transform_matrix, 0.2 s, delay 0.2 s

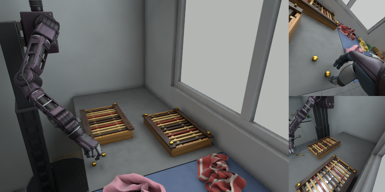R 107 -619 50, 1 0 -100, 71 -70 1, 28, tips 13 19 105, 20 59 105, 5 60 105, -8 33 55, -18 33 50. Base. Camera -52 -1330 614, 47 80 -38, 86 -51 -1
matrix: 0.700 0.714 0.008 0.107 0.714 -0.701 -0.001 -0.619 0.005 0.006 -1.000 0.050; gripper: 0.028; thumb: 0.013 0.019 0.105; index: 0.020 0.059 0.105; middle: 0.005 0.060 0.105; ring: -0.008 0.033 0.055; little: -0.018 0.033 0.050
base: 0.000 0.000 0.000

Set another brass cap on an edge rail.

matrix: 0.700 0.714 0.005 0.107 0.714 -0.700 -0.004 -0.619 0.001 0.006 -1.000 0.045; gripper: 0.029
